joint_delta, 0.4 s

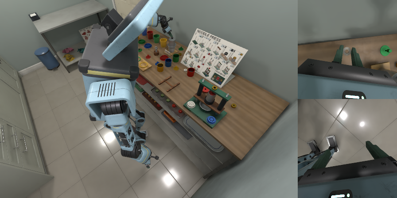R joints 19 23 -73 39 25 -20 51, 118 -300 393, 0 0 -100, -2 -100 0, 110. L joints 85 81 -86 52 -72 45 -19, 454 778 927, 48 13 -87, 27 -96 0, 25. Torso joints 477. Base. Camera 210 -616 1716, -3 60 -80, 100 -5 -8

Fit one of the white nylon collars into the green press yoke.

L510506506507492515497497 B500500500
